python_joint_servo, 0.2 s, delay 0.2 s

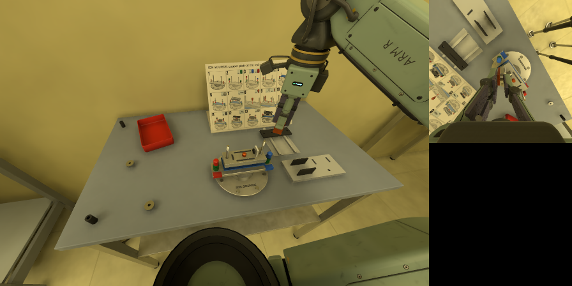R joints 86 112 -55 106 -58 113 -31, 566 -169 1085, 3 -1 -100, -90 43 -3, 11. Torso joints 597. Base. Head 2 45. Camera 237 2 1328, 70 2 -71, 3 -100 0
arm.servo_j([1.504, 1.952, -0.966, 1.853, -1.008, 1.967, -0.535])
arm.gripper.move(0.011)
torso.move(0.597)
base.move(0.000, 0.000, 0.000)
head.move(0.031, 0.793)

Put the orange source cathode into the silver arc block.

arm.servo_j([1.486, 1.953, -0.948, 1.877, -0.985, 1.964, -0.795])
arm.gripper.move(0.008)
